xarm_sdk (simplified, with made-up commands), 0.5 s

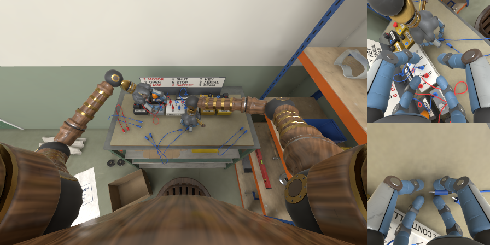R 581 -50 38, 0 0 -100, 2 100 0, 35, tips 0 -27 179, 27 0 179, 0 28 179, -28 0 179. L 611 143 267, 0 -71 -71, -100 0 0, 58, tips 0 39 179, 39 0 179, 0 -39 179, -39 0 179. Base. Head 0 60. Camera 104 2 919, 50 0 -87, 0 -100 0
right.set_servo_cartesian([580.7, -49.7, 38.2, -180.0, 0.2, 179.1])
right.set_gripper_position(154)
right.move_thumb(0.0, -27.4, 178.9)
right.move_index(27.0, -0.3, 178.8)
right.move_middle(-0.2, 27.7, 178.7)
right.move_ring(-27.7, -0.2, 179.0)
left.set_servo_cartesian([610.6, 143.4, 267.2, 179.7, -44.8, -89.6])
left.set_gripper_position(253)
left.move_thumb(0.0, 39.0, 178.6)
left.move_index(38.5, 0.2, 179.0)
left.move_middle(0.2, -38.7, 179.0)
left.move_ring(-38.8, 0.1, 179.1)
base.move(0.0, 0.0, 0.0)
head.move(0.0, 60.0)

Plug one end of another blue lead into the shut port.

right.set_servo_cartesian([580.9, -48.5, 37.3, -180.0, 0.2, 179.0])
right.set_gripper_position(88)
right.move_thumb(0.0, -22.3, 177.8)
right.move_index(21.6, -0.3, 176.7)
right.move_middle(-0.2, 22.3, 176.8)
right.move_ring(-21.6, -0.3, 176.9)
left.set_servo_cartesian([610.8, 143.5, 267.1, 179.8, -44.7, -89.8])
left.set_gripper_position(254)
left.move_index(38.5, 0.3, 179.1)
left.move_middle(0.2, -38.6, 179.0)
left.move_ring(-39.3, 0.0, 179.1)
base.move(0.1, -0.1, 0.0)
head.move(0.1, 60.0)
